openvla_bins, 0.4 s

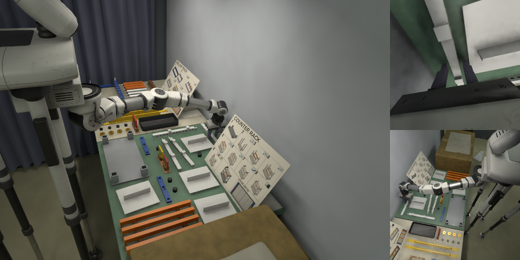R 106 31 1584, -17 67 72, -91 17 -37, 36. Base. Camera 908, 6 -84 -55

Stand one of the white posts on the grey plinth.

128 132 130 129 128 128 82 128 128 128
